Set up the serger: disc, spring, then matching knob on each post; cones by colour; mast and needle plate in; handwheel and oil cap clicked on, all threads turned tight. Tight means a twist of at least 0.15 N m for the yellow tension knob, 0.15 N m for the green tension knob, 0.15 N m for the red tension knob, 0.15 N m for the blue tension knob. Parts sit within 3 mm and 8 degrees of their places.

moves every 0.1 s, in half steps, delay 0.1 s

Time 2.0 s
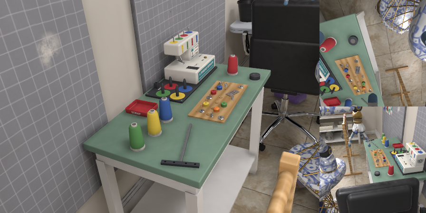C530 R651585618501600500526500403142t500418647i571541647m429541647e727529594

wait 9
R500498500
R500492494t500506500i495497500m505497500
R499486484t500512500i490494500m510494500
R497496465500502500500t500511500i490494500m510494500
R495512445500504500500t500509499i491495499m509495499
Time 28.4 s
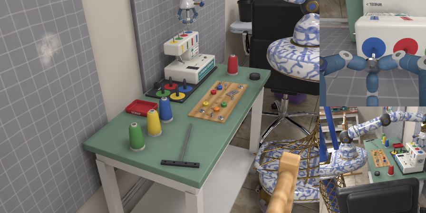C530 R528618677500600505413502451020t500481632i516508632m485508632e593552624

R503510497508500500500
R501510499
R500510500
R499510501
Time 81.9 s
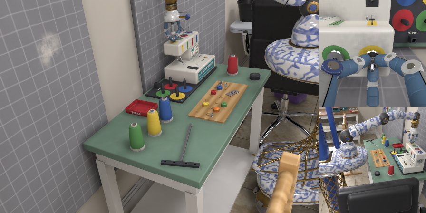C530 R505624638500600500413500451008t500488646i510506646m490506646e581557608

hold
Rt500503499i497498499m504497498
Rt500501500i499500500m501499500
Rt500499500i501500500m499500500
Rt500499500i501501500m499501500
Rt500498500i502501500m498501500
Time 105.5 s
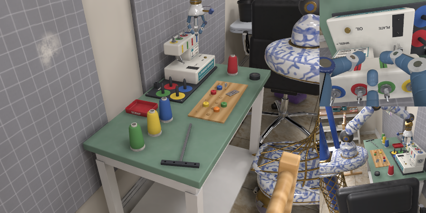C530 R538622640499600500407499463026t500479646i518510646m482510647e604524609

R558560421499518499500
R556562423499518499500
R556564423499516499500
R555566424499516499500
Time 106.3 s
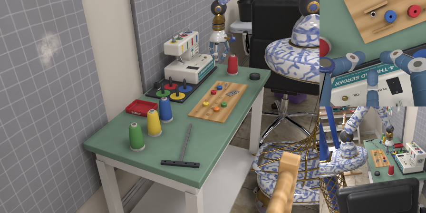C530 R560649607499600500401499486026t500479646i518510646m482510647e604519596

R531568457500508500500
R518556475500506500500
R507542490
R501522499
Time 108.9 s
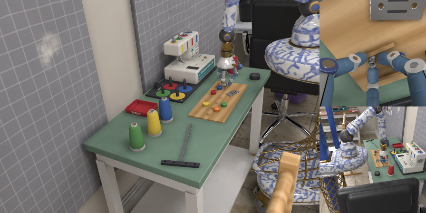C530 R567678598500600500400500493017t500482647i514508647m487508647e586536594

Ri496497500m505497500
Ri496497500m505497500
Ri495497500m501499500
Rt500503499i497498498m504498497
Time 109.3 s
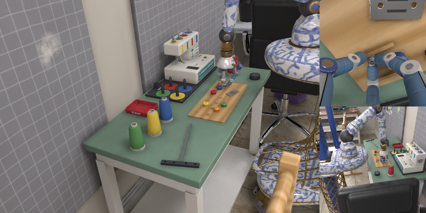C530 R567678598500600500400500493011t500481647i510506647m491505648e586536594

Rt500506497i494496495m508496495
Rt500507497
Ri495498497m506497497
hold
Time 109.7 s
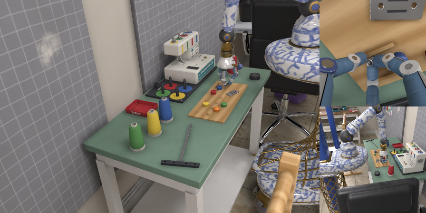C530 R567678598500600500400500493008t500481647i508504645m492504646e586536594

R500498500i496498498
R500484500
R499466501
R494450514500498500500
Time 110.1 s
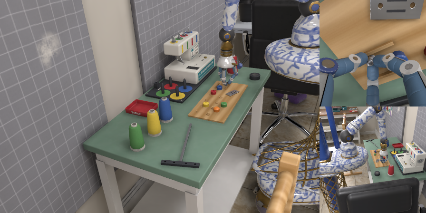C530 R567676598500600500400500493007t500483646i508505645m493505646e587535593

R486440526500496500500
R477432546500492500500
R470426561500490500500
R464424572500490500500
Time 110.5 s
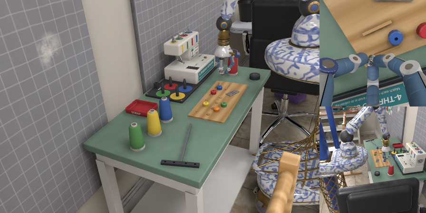C530 R564662605500600500401500489007t500483646i508505646m493505646e595527596

R461426575500488500500
R461428578500486500500
R459430579500484500500
R459432579500484500500
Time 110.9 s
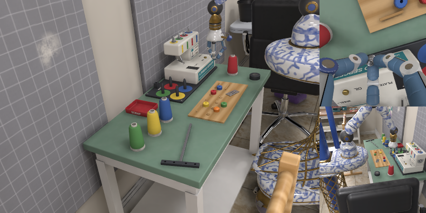C530 R556647621500600500402500480007t500483646i508505646m493505646e604521603

R459434582500484500500
R459436582500484500500
R458438584500484500500
R456440582500486500500
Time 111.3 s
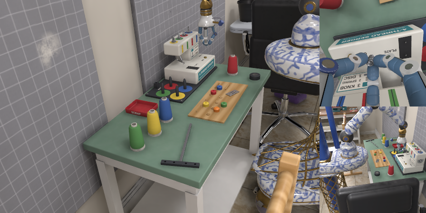C530 R546631640500600499406500467007t500483646i508505646m493505646e607523612

R456440585501486501500
R458442586501486501500
R458444586503486500500
R455450586503488500500
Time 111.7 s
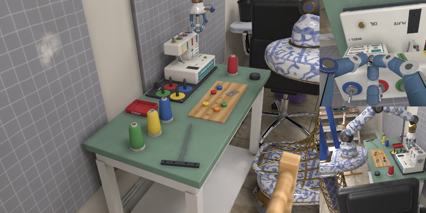C530 R539620656500600499409500459007t500483646i508505646m493505646e605528617

R453456585501490501500
R461470575500492500500i496499498m505495497
R468486560500494500500
R479506536501496501500
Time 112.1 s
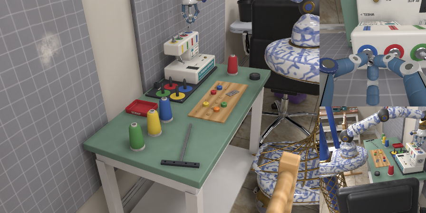C530 R531611673500600499412500453007t500483646i508505646m493504646e598544625

R488520517
R496516507i497498499m504497497
Rt500503499i498499499m504497498
hold
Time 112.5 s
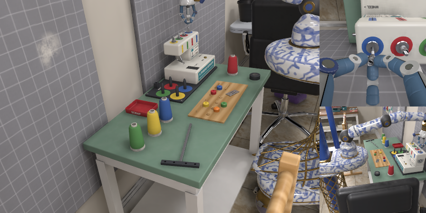C530 R529614676500600500412499452007t500483646i508506646m492504646e594555628

Ri498498499
hold
R497504497
R496506496
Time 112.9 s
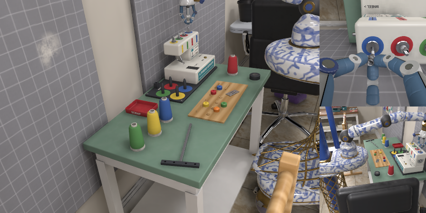C530 R528614676500600500412500452008t500483646i509505646m492505646e593555628

R496510496
R499510499
R500510500
R500510500
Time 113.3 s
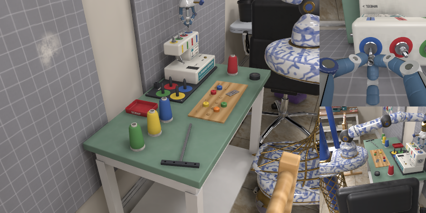C530 R528616676500600500412500452008t500483646i509505646m493504646e593555627

R500512500
R500512500
R500512500
R500510500
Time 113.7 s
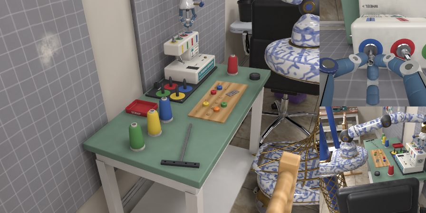C530 R528619676500600500412500452008t500483646i509505646m493504646e593555628

R500510500
R500510500m504498498
R500510500
R500512500
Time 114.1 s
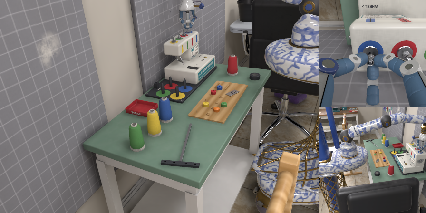C530 R528621676500600500412500452008t500483646i509505646m493505646e593556628

R500512500
R500510500
hold
hold
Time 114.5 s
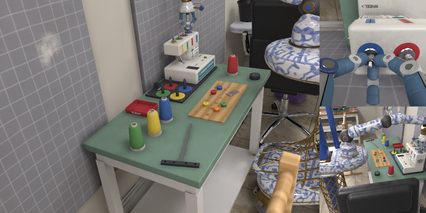C530 R527623676500600500412500452008t500484646i509505646m493505646e593556628

hold
Rt500501499i498499499m502499499
Rt500501500i499500500m500500501
Rt500499500i501501500m499500500
Rt500498500i502501500m499501500
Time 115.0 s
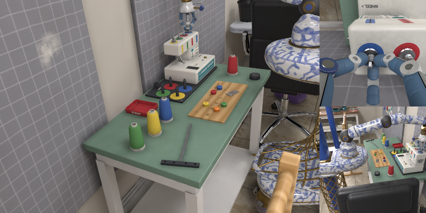C530 R527623676500600500412500452009t500483646i509506646m492505647e593556628

Rt500497500i503501500m498501499
R500498500t500497500i503501500m497502500
R500484500t500492500i510505500m489506500
R502468496500498500500t500490500i512507500m486507500
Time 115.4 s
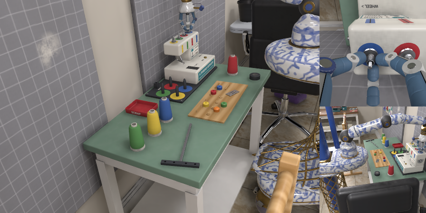C530 R528623676500600500412500452015t500480646i512507646m490507647e593556628

R502452482500492500500t500493500
R504444461500486500500t500498500
R505450432500478500500t500501500
R507464408500472500500
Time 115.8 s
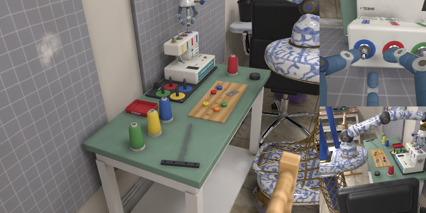C530 R528613670499600500416499445038t500472646i523513646m477513646e595549626

R509482396499468499500
R508494391499464499500
R508504397499464499500
R509510401500464500500
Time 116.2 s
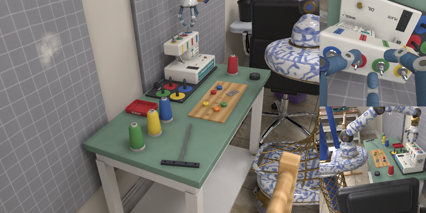C530 R529610649500600500432500427038t500473646i523514646m477513647e601532617

R509516407500464500500
R507518411499462499500
R506520415499462499500
R505524418499464499500
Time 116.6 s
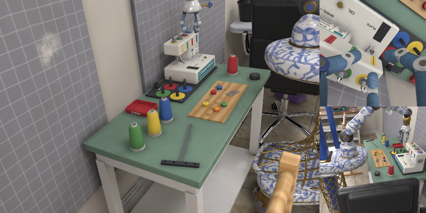C530 R531614629500600500454500411038t500473646i523514646m477513647e604524610

R505526421500464500500
R505528421500464500500
R505530424500464500500
R507532425497462500500
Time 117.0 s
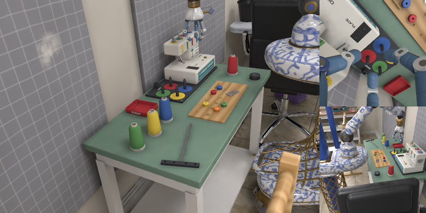C530 R532619613500600501479501402038t500473646i523514646m477513647e604522605

R507534425497462500500
R505534427500464500500
R505538427500464500500
R507540425500464500500
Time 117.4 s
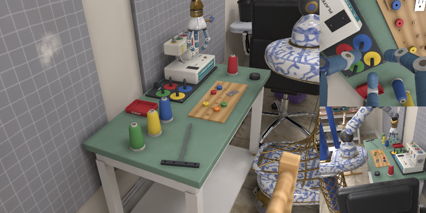C530 R533627597500600500506500400038t500473646i523514646m477513647e602522601

R507542425500464500500
R505546424500462500500
R505550424499462501500
R507554422499464501500
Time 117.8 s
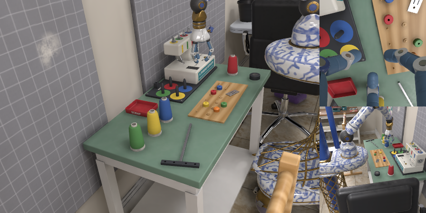C530 R534636581500600500533500405038t500473646i523514646m477513647e597525597

R507560420500464500500
R507566417500464500500
R507570420500466500500
R507572425500470500500
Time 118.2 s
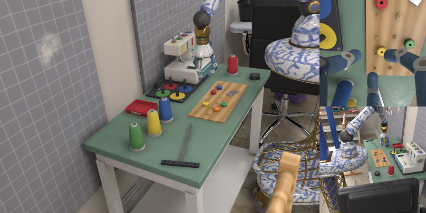C530 R535649564500600500556500417038t500473646i523514646m477513647e590531591

R505570438499476501500
R504564455499482501500
R502550476499490501500
R502536490
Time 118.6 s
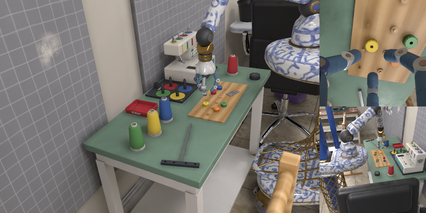C530 R536664552500600500569500428038t500473646i523514646m477513647e582541584

R501520499
hold
hold
hold
R498508504
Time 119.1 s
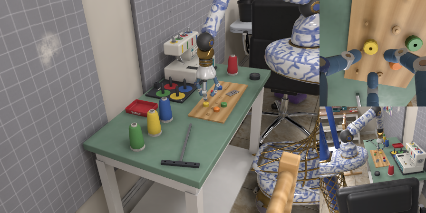C530 R536667552500600500569500428038t500473646i523514646m477513647e580544583

R496518507
R496528507
R496532504
R497534503
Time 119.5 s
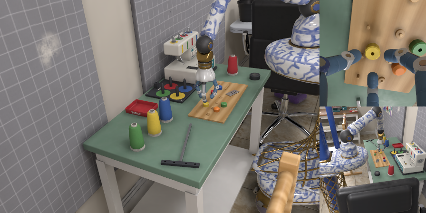C530 R535672553500600500569500428038t500473646i523514646m477513647e578547583

R499532501
R501526501
R501518501
R500510500
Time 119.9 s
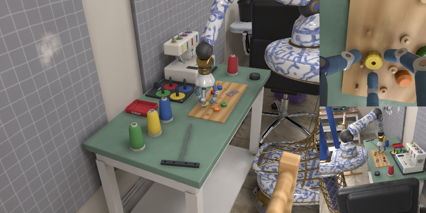C530 R535678553500600500569500428038t500473646i523514646m477513647e576552582

hold
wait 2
Rt500504500i496498500m504498500
hold
Ri496498500m504498500
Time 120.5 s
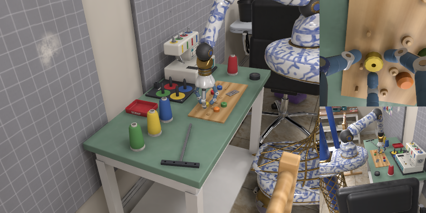C530 R534679553500600500569500428037t500474646i523513646m477513647e576552582

Rt500504501i496497500m504497500
Ri496497500m504497500
Rt500504500i496497500m504497500
Rt500506500i496498500m505498500
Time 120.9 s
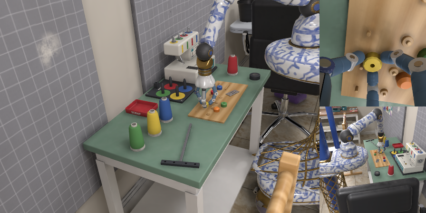C530 R534679553500600500569500428026t500479647i518510647m482510647e576552582

Rt500506498i494497497m507497497
Rt500514493i483490490m517490490
Rt500521488i473484481m526484481
R500490500t500522487i472484480m527483480
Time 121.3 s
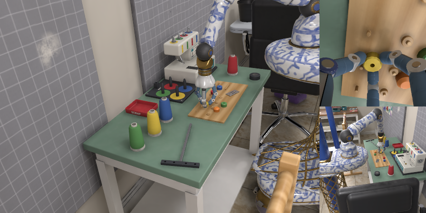C530 R534679553500600500569500428021t500481647i516510646m484510647e576552582

R500474500i473484481
R498456507500498500500
R492442521
R486430541500496500500
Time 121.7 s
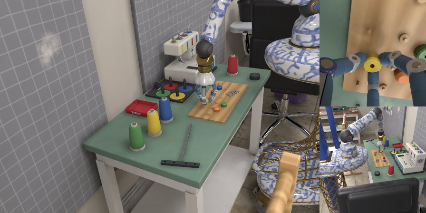C530 R534674554500600500570500428020t500482646i515509646m485509646e577549583

R480420560500494500500
R474416571500492500500
R471418577500492500500
R472422581501492499500
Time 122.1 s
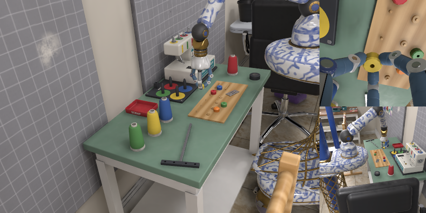C530 R531658565499600500572500431020t500482646i515509646m485509646e584540593

R472424584501492499500
R469426584500490500500
R468428585500490500500
R467430588500490500500
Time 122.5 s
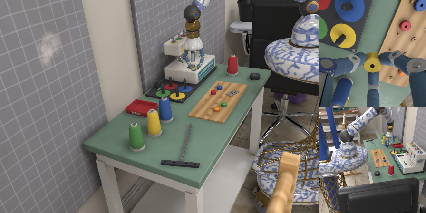C530 R525642582500600500577500436020t500482646i515509646m485509646e590535602

R469432590500490500500
R467434588500490500500m525482481
R469436590501490499500
R467438591501490499500
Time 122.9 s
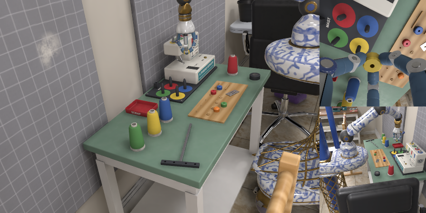C530 R518627601500600500581500441020t500482646i515509646m485509646e593535610

R466440595500492500500
R464446596501492501500
R464454596501492501500
R467470588503494500500
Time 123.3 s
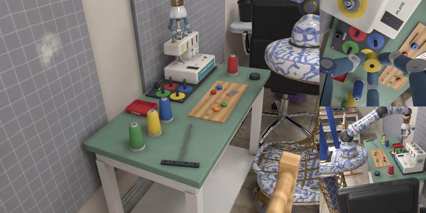C530 R511614621500600499585500447020t500481646i515509646m485509646e591541614

R472492576503496500500
R480514552
R489530527501498501500
R495528510i475484482
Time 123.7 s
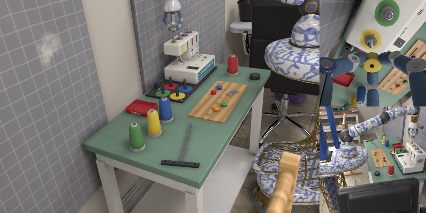C530 R506612637500600500586500450020t500481646i515509646m485509646e583557613

R497516503
hold
hold
hold
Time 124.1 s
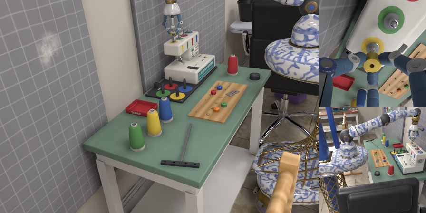C530 R505616638500600500587500450020t500481646i515509646m485509646e583558614

R501500501
R501504501
R499508501
R499508501
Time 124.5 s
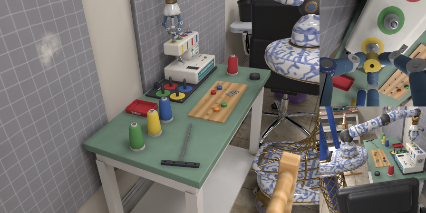C530 R505616638500600500587500450020t500481646i515509646m485509646e583557614

R500508500
R501508499
R500510500
R500510500
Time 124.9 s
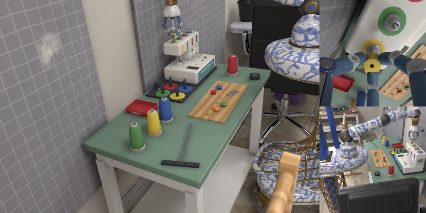C530 R505618638500600500587500450020t500481646i515509646m485509646e583558614

R500508500
R500502500500500500500
hold
hold
R500502500500514500500
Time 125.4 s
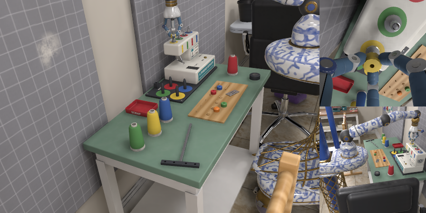C530 R505619638500600500587500450020t500481646i515509646m485509646e583558614

R499502499500530500500
R499502499500554500500
R499502499499576499500i475483482m524481481
R499502501499596499500
